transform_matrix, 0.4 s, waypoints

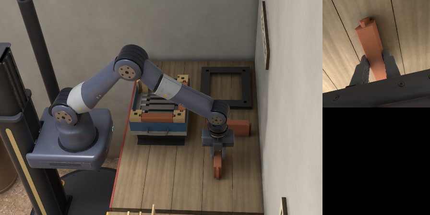R 613 -79 63, 0 0 -100, 100 1 0, 28. Base. Camera 642 -1259 1465, -13 71 -69, 99 11 -8
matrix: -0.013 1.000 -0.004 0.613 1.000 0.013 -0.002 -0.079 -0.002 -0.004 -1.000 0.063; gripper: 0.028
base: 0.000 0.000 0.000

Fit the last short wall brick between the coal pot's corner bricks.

matrix: 0.071 0.997 0.001 0.601 0.997 -0.071 0.000 -0.064 0.001 0.001 -1.000 0.105; gripper: 0.000
